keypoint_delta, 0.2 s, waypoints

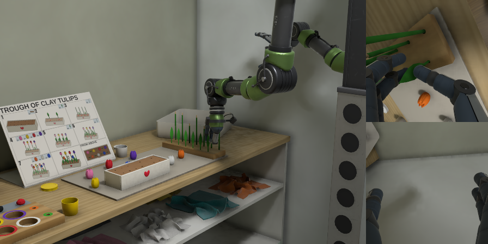R 353 198 2223, -60 12 79, -8 -99 9, 126, tips 0 -75 146, 12 74 147, -12 74 147. L 113 540 1880, -13 89 43, 18 45 -88, 8, tips 0 -9 135, 12 -38 147, -12 -31 147. Base. Camera 611, 0 23 97, 100 0 0

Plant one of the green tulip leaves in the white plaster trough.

R500500501t500500500i500500500m500500500 L500500500499496507501503493t500499499i500502500m500527498 B500500500
